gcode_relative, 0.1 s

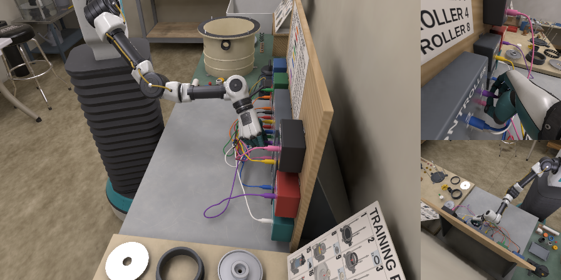R 504 -674 924, 48 -18 -86, -34 -94 0, 0, tips 18 35 106, 19 57 108, 6 44 63, -10 41 57, -22 41 51. Base. Camera 201 -1377 1583, 12 76 -64, 98 -20 -5

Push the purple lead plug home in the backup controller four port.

G91 G1 X1.2 Y0.0 Z0.6 A0.0 B0.0 C0.0 S0.0
